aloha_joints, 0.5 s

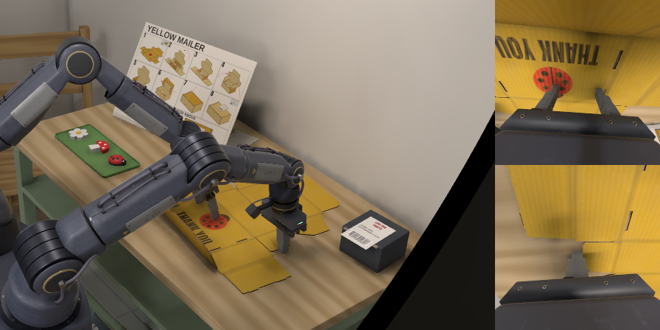R joints 4 58 5 60 -29 59 12, 641 -232 13, 8 -1 -100, 0 100 -1, 0. L joints -27 58 -8 80 -29 36 37, 586 4 17, 30 -3 -95, 10 100 0, 70. Torso joints 462. Base. Camera -440 -1343 1161, 56 65 -51, 78 -62 7
[-0.466, 1.007, -0.134, 1.403, -0.508, 0.629, 0.649, 0.64, 0.073, 1.017, 0.090, 1.050, -0.514, 1.035, 0.210, 0.00, 0.462, 0.000, 0.000, 0.000]

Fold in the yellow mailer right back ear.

[-0.460, 1.029, -0.136, 1.402, -0.509, 0.613, 0.651, 0.64, 0.019, 0.873, -0.014, 1.385, -0.615, 0.588, 0.421, 0.00, 0.461, 0.000, 0.000, 0.001]
